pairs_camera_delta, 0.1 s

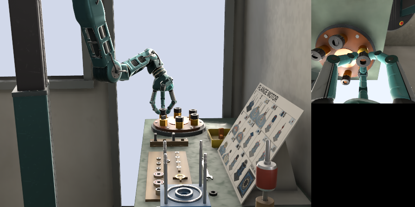R 33 31 1662, 2 98 22, -87 -10 49, 29, tips 0 -23 152, 20 12 152, -20 11 152. Camera 505, -2 -97 -23

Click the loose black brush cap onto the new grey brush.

position x=+1 y=+6 z=+2 rotation rx=+0.0 ry=-0.1 rz=+0.0 grip=-15 thumb thumb_x=+0 thumb_y=+21 thumb_z=-10 index index_x=-27 index_y=-16 index_z=-17 middle middle_x=+26 middle_y=-15 middle_z=-16
